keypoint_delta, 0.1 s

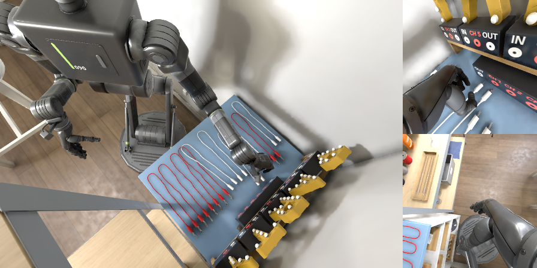R -444 819 239, 69 72 -12, -68 58 -45, 96, tips 15 -12 123, 21 106 124, 4 106 125, -13 107 122, -28 104 102. L 298 910 152, 8 95 -30, -96 0 -26, 8, tips 18 -31 106, 18 -63 108, 6 -44 75, -10 -40 66, -22 -39 60. Base. Camera 940, 3 94 35, 100 -3 0

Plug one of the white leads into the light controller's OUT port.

R500500500t500500500i500500500m500500500r500500500l500500500 L504515495492500499502500499t499503500i499497500m500500499l500500500 B500500500
